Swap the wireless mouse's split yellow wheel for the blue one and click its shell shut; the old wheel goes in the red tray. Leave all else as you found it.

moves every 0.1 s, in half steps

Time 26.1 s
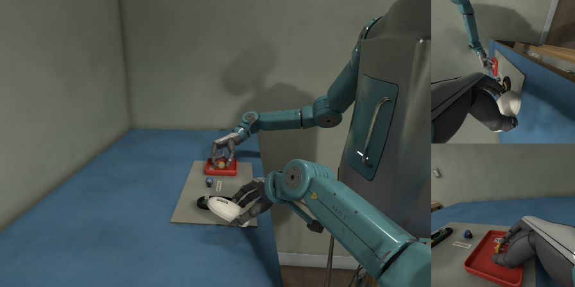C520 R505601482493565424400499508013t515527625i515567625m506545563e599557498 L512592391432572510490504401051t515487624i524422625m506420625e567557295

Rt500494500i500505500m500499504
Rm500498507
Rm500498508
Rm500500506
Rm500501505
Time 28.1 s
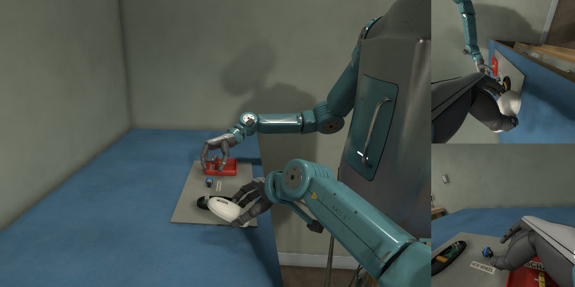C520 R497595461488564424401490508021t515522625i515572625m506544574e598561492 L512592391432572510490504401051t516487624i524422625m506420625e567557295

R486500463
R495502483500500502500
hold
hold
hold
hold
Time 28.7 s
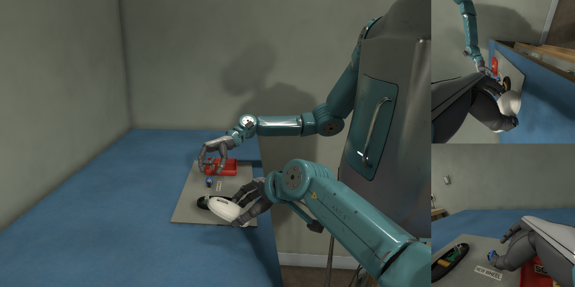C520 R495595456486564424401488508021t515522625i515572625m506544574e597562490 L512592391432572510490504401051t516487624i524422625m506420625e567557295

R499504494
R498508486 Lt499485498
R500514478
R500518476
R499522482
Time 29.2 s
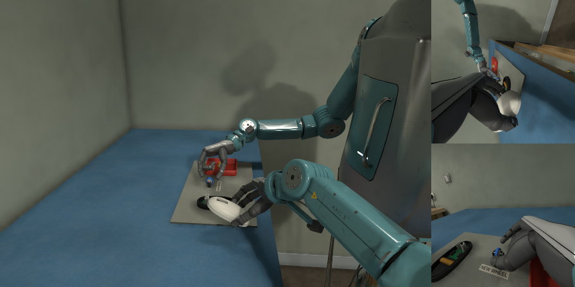C520 R495598452486564424401488508021t515522625i515572625m506544574e597563487 L512592391432572510490504401051t515487624i524422625m506420625e567557295

R498522489
R498516498
R500510500
hold
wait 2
Rt500506500i500494500
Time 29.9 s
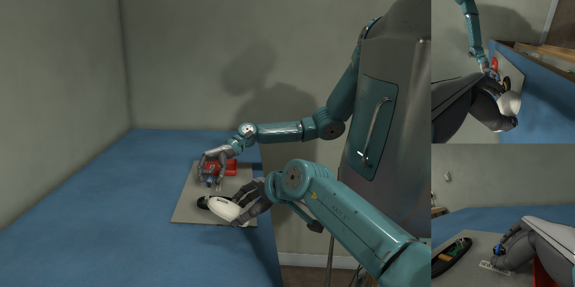C520 R495601451486564424401488508021t515522625i515572625m506544574e596564485 L512592391432572510490504401051t515487624i524422625m506420625e567557295

Rt500512500i500488500
Rt500507500i500492500
Rt500506499i500495499m500500499
Rt500508497i501492497m500500497
Rt501511497i502490497
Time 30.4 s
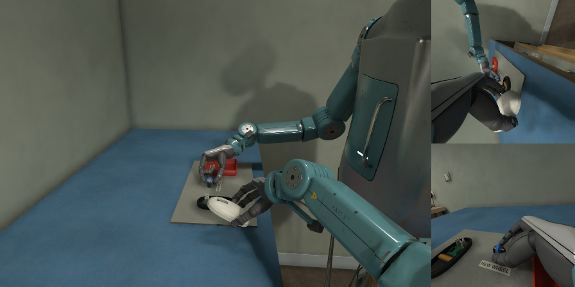C520 R495601451486564424401488508010t515529624i515565625m506544573e596564486 L512592391432572510490504401051t515487624i524422625m506420625e567557295

Rm500500497
R500496500m500500497
R500490500i501490497m500500497
R500484500m500500497
R500478498
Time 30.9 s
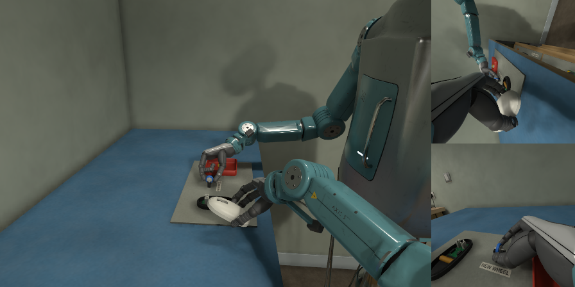C520 R495599451486564424401488508010t515529624i516564625m506544569e597564486 L512592391432572510490504401051t515487624i524422625m506420625e567557295

R501470496m500500497
R500472478
R498480449
R497488420m500500497
R496492402
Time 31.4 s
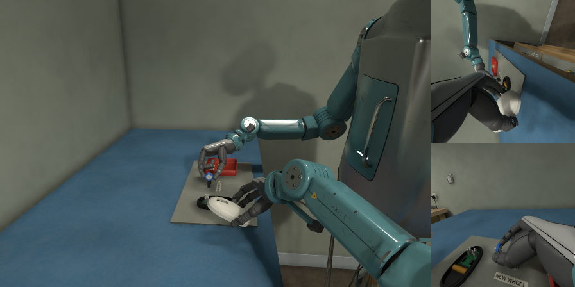C520 R495594442487564424401488508010t515529624i515564625m506544565e597564485 L512592391432572510490504401051t515487624i524422625m506420625e567557295

R497494408
R499496431500502500500
R498498461
R499500484
hold
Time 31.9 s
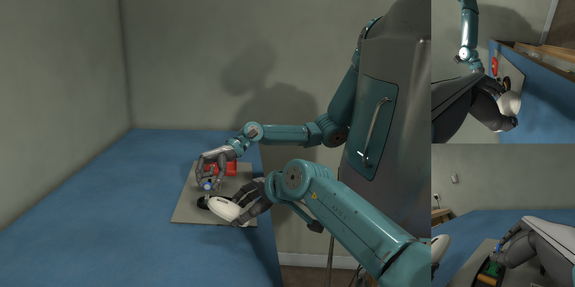C520 R494593426486564424401488509010t515529624i515564625m507544563e596567476 L512592391432572510490504401051t515487624i524422625m506420625e567557295

hold
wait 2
R500504490502498500500
R499510480504496501500
R499514480508498499500
R500516488512500498500
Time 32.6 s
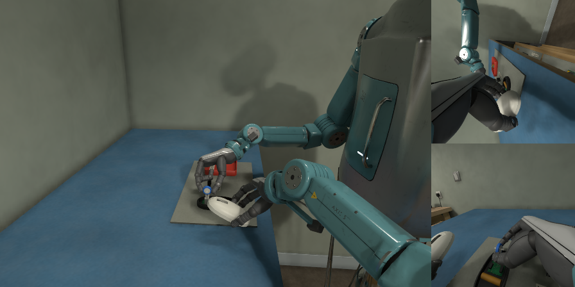C520 R494595423487566426401488507010t515529624i515564625m507544563e595568475 L512592391432572510490504401051t515487624i524422625m506420625e567557295

R499516494514500498500
R498514498512500500500
R500510500508500499500
R502508500
R500506500
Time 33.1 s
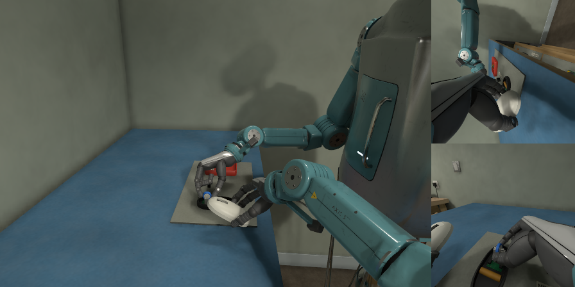C520 R494598423488572432401488506010t515529624i515564625m507544563e594568473 L512592391432572510490504401051t515487624i524422625m506420625e567557295

R500504500
R500502498
hold
R500504498492500501500
R500506500484500501500
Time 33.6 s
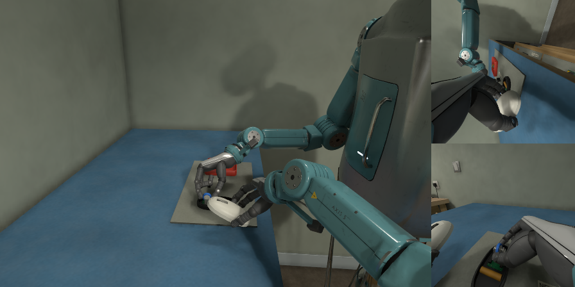C520 R494599422488572432401488506010t515529624i515564625m507544563e594568473 L512592391432572510490504401051t515487624i524422625m506420625e567557295

R499506504482500501500
R499504504484500501500
R500504502489500502500
R500502502496500501500
hold
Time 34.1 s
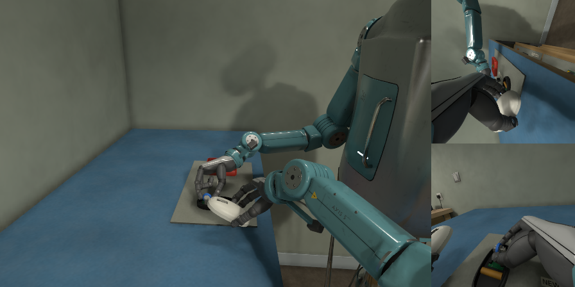C520 R494599422487562423401488507010t516529624i515564625m507544563e594568475 L512592391432572510490504401051t515487624i524422625m506420625e567557295

hold
Rt500508498i501493498m500501500 L498498500501500494500
Rt500503499i500498499 L498496500500500486500
Rt500499500i500501500m500499500 L496494499498498475500
Rt500498500i500501500m500499500 L495494503497498467500e462490512
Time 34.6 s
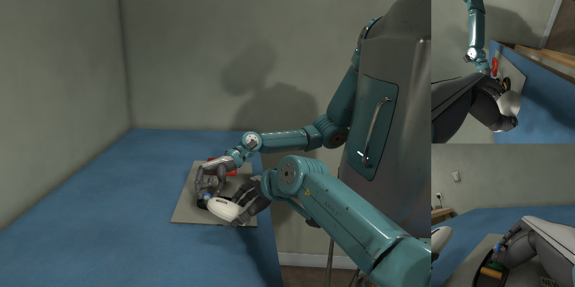C520 R494599423487562423401488507011t516528624i515565625m507545563e594568475 L512592391439579510491505401051t515487624i524422625m506420625e563556295

R500498500t500498500i500502500 L493492515498498465500
R500492500t500498500i500502500 L491492529498498465500
R500482502t500494500i500505500m500500502 L486490557498498465500
R501474508t499495500m500500506 L483492580497498467500
R503472533 L481496592498500477500t501485498
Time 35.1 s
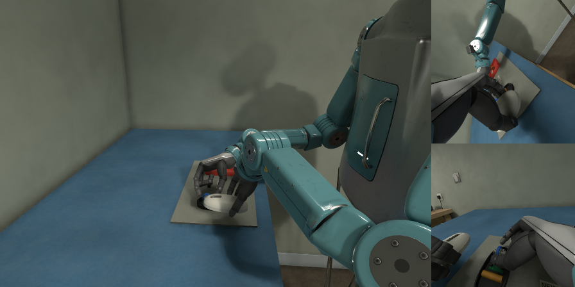C520 R494596423487562423401488507019t516523624i515570625m507543565e595568475 L510590402466594507494505400051t515487624i524422625m506420625e549555309

R504476560i500502500m500500506 L481502592500500488500
R505480580502500500500m500500506 L480508582
R506482588 L479512567
R505488578502500500500 L481516541500500500500
R503492557 L487522516
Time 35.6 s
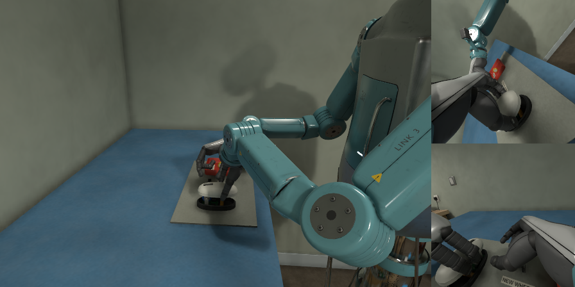C520 R495591442486563424401488507021t515522624i515572625m507543574e597563487 L505593421472596506495505400051t515487624i524422625m506420625e543556329

R501496529 L494520501
L498516498
hold
hold
R500500500 L500500500
